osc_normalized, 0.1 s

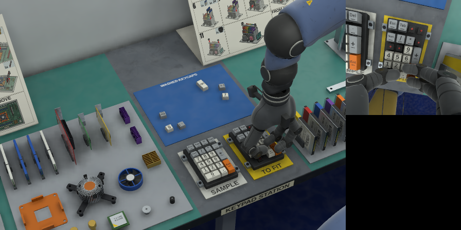R 583 -33 886, 0 0 -100, 24 -97 0, 8, tips 0 -18 159, 15 7 158, -15 17 160. Camera -237 438 1964, 67 -19 -72, -31 -95 -3

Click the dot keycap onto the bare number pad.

[0.000, -0.001, 0.014, 0.000, 0.000, 0.000, 0.72, 0.000, 0.000, 0.000, 0.000, 0.026, 0.003, 0.000, 0.000, 0.000]
